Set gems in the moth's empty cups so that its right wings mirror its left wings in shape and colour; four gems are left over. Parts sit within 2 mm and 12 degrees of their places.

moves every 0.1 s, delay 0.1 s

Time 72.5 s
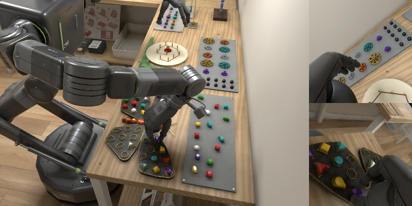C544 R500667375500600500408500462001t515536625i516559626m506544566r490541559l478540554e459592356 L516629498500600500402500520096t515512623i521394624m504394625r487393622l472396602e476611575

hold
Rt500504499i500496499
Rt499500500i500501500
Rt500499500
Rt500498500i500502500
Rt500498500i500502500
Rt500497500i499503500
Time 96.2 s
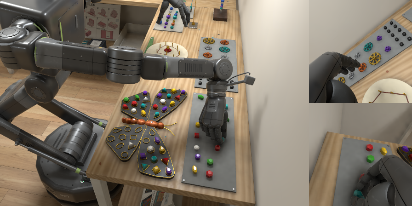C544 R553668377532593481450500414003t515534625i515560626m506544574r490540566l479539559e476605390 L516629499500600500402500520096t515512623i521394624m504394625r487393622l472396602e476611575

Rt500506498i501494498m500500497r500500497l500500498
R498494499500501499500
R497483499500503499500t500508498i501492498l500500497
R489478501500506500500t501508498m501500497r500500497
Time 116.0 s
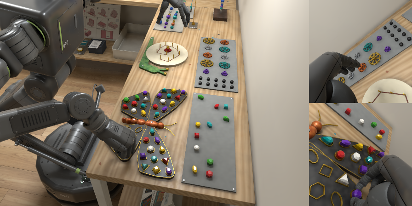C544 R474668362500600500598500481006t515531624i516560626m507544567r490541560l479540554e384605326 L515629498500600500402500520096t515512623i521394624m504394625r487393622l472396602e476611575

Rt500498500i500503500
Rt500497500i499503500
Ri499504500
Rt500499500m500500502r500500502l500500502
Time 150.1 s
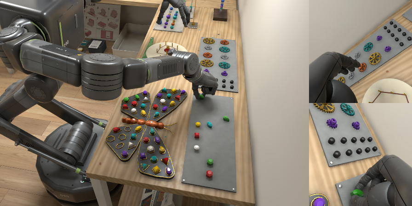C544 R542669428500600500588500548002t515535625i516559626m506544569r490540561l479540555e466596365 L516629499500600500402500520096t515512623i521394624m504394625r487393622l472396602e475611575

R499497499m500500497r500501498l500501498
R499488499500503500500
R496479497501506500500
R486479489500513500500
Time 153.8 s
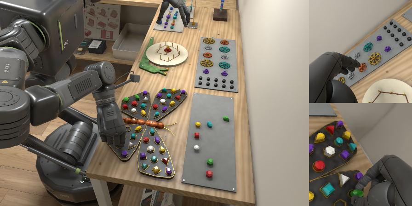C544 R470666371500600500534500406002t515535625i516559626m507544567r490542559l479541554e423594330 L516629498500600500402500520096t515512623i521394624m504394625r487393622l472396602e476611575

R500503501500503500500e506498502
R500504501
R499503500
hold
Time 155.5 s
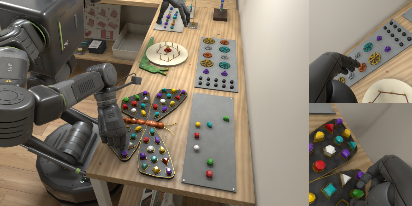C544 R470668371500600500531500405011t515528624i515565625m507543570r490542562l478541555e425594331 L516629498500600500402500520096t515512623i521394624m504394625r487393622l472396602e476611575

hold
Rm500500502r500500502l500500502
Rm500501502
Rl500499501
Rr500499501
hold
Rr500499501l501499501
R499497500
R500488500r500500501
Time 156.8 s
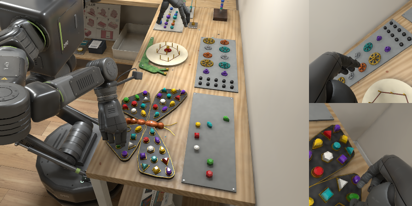C544 R474662370500600500530500405011t515529624i515566625m507544574r490540566l478539560e427591332 L515629498500600500402500520096t515512623i521394624m504394625r487393622l472396602e476611575

R555496498500501500500e531493516
R559497498e533492519
R560497498500502499500
R559498497
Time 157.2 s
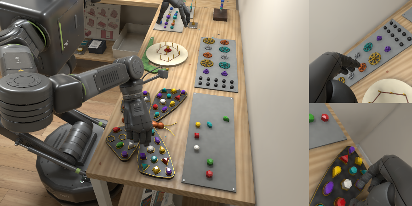C544 R495660370499600500529500404011t515529624i515566625m507544574r490541566l478539560e439588339 L516629498500600500402500520096t515512623i521394624m504394625r487393622l472396602e475611575

R559501497
R560502497500501499500
R558503497
R548504498500501499500
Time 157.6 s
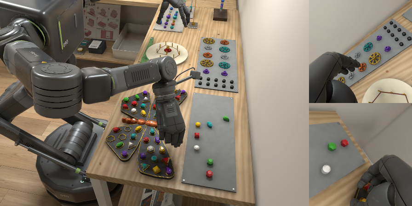C544 R521661368499600500527500404011t515529624i515566625m507544574r490541566l478539560e452590349 L516629498500600500402500520096t515512623i521394624m504394625r487393622l472396602e475611575

R536504498500501499500
R519503499
hold
hold
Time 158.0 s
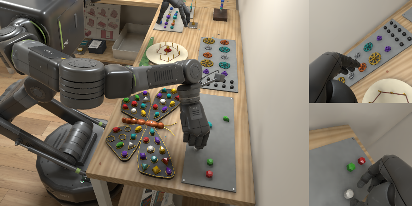C544 R531662368500600500526500403011t515529624i515566625m507544574r490541566l478539560e458592355 L516629498500600500402500520096t515512623i521394624m504394625r487393622l472396602e475611575

R498499499
hold
hold
hold
R499499499
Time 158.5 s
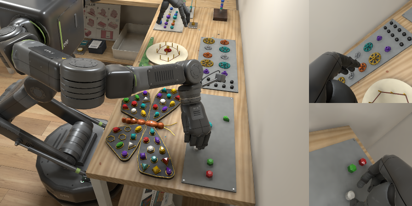C544 R531663368500600500526500403011t515529624i515566625m507544574r490541566l478539560e458592354 L516629498500600500402500520096t515512623i521394624m504394625r487393622l472396602e475611575

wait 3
R499511499
R500520499
R499519500
R500507500
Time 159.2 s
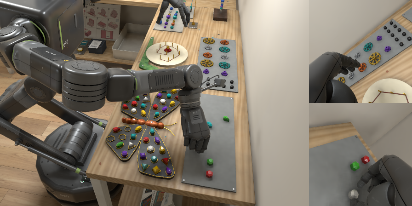C544 R531668368500600500526500403011t515529624i515566625m507544574r490541566l478539560e458595355 L516629498500600500402500520096t515512623i521394624m504394625r487393622l472396602e475611575

R499500500
hold
hold
Rt500504500i500496500
hold
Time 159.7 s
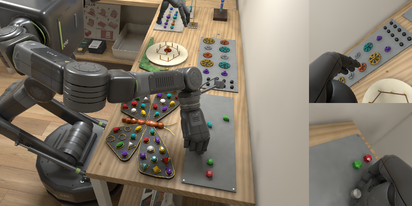C544 R531669368500600500526500403011t515529624i515566625m507544574r490541566l478539560e458595355 L515629498500600500402500520096t515512623i521394624m504394625r487393622l472396602e475611575

Ri500495500
Rt500503500i500495500
Rt500503500
Rt500502499i500497499
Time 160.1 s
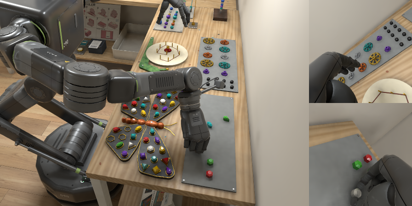C544 R531669368500600500526500403005t515532624i515561626m507544574r490541566l478539560e458595355 L516629498500600500402500520096t515512623i521394624m504394625r487393622l472396602e475611575

Rt501505498i501495498m500500497r500500497l501500498
hold
R499493500t501507499i501494499m500500497r500500497l501500497
R498483500m500500497r500500497
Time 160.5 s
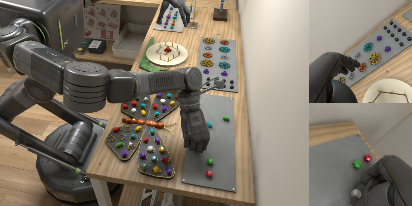C544 R531669368500600500526500403005t515532624i516560625m507544571r490540564l479539558e458595355 L516629498500600500402500520096t515512623i521394624m504394625r487393622l472396602e475611575

R490478503500498500500m500500497r500500497l500500498
R476482508500497500500i501494498m500500497r500500497l500500498
R461489513500496500500e482486483
R451493516500496500500m500500498r500501498l500501498
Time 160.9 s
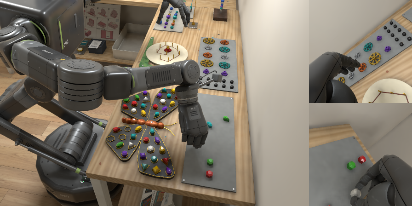C544 R526662370500600500529500404004t515533624i516560626m507544568r490540561l479540555e454591351 L516629498500600500402500520096t515512623i521394624m504394625r487393622l472396602e475611575

R446495518500496500500
R445496519500496500500
R445497519500496501500
R446499519500496501500
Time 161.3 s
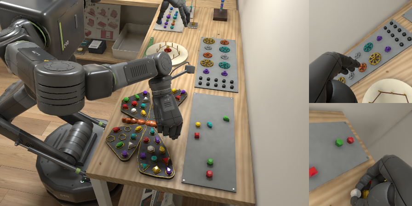C544 R503660377501600500535499406004t515533624i516560626m507544567r490541559l478541554e446588344 L515629498500600500402500520096t515512623i521394624m504394625r487393622l472396602e475611575

R446499519500496501500
R446500519501496501500
R448502518501497501500e492499494
R453504516500497501500e497499497
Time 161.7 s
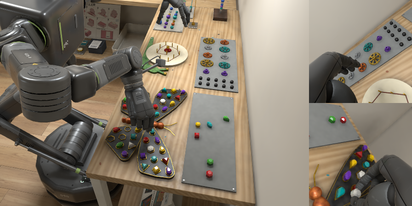C544 R486660384501600500539500408004t515533624i516560626m507544567r490541559l478541554e441588341 L516629498500600500402500520096t515512623i521394624m504394625r487393622l472396602e475611575

R466508512500497501500
R481515507500496501500
R493515502
R498509500
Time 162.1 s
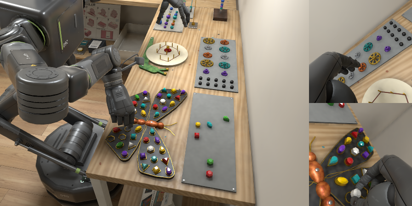C544 R474664388500600500543500410004t515533624i516560626m507544567r490541559l478541554e442590341 L515629498500600500402500520096t515512623i521394624m504394625r487393622l472396602e475611575

R499502500
hold
hold
R499503500500501500500
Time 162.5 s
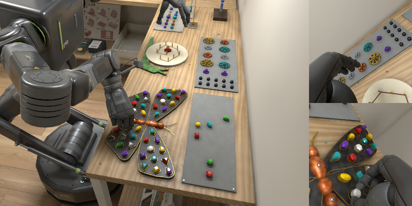C544 R474666388500600500543500410004t515533624i516560626m507544567r490541559l478541554e442591341 L515629498500600500402500520096t515512623i521394624m504394625r487393622l472396602e475611575

R499506499500502500500
R499506499
hold
R499500500
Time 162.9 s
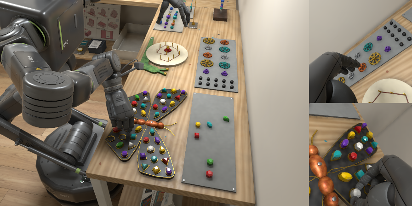C544 R474668388500600500542500409004t515533624i516560625m507544567r490541559l478541554e443592341 L516629498500600500402500520096t515512623i521394624m504394625r487393622l472396602e475611575

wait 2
Rt500503499i500497499
Rt501500500i500499500
Rt500499500i500501500
Rt500498500i500502500
Rt500498500i500502500
Rt500497500i500503500
Rt500497500i500504500
Rt500498500
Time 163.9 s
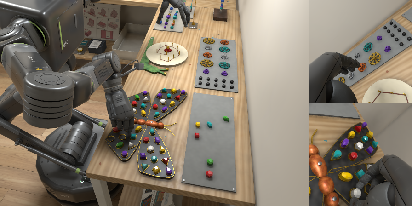C544 R474668388500600500542500409010t515529625i516564625m507544567r490541559l478541554e443592341 L516629498500600500402500520096t515512623i521394624m504394625r487393622l472396602e475611575

Ri499503500
hold
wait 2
R500489499i500499500
R503479497500501500500
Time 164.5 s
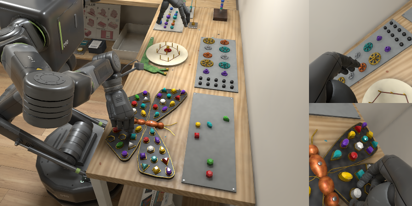C544 R474667388500600500542500409012t515528624i515566625m507544567r490541559l478541554e443592341 L516629498500600500402500520096t515512623i521394624m504394625r487393622l472396602e475611575

R515478489m500500502r500500502l500500502
R529486480500502500500m500499504l500500503
R541493471m500498504
R548496466500502499500m499499504r500500502
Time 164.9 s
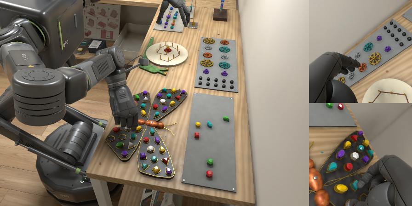C544 R481661383499600500540500408011t515528624i515566625m507543569r490541561l478540556e439589339 L515629498500600500402500520096t515512623i521394624m504394625r487393622l472396602e475611575

R552497464500502499500r500500502l500500502e498497499
R552498464
R551498464500501499500m500501502r500500502
R552499464499502499500r500500502
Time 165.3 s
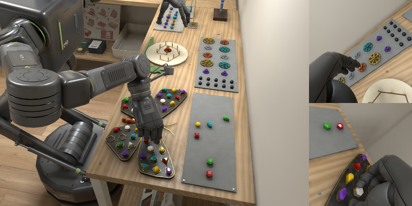C544 R501661369499600500538501408011t515528624i515566626m506542572r490541563l478540558e439588339 L516629498500600500402500520096t515512623i521394624m504394625r487393622l472396602e475611575

R552500464r500500502l501499501
R553500465500502500500m500501501
R552501465r500499501
R550502466500501499500r500499501l500499501
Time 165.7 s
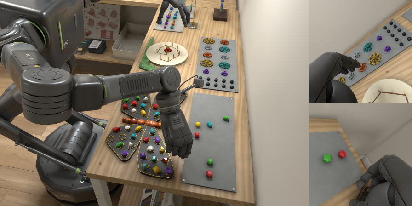C544 R521661355499600501536501407012t515528624i515566626m506543573r490541565l479540559e446591344 L516629498500600500402500520096t515512623i521394624m504394625r487393622l472396602e475611575

R542504471499501499500m500500501
R531504479499502499500
R517503489
hold
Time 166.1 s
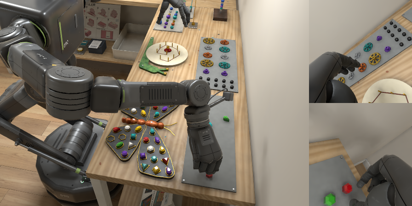C544 R537662345499600500534500406012t515528624i515566625m506543574r490540566l478539560e453594350 L516629498500600500402500520096t515512623i521394624m504394625r487393622l472396602e475611575

hold
R499499501
hold
R501505501
